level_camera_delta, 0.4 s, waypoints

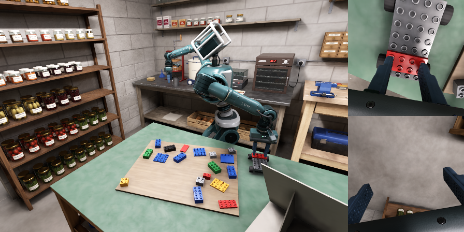R -55 380 1633, 0 100 0, -13 0 -99, 110. L 388 543 719, -1 100 0, -96 -1 29, 40. Base. Camera 597, -2 41 91, 100 5 0

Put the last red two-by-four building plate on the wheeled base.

R500499500 L491483488500498501533 B500500500
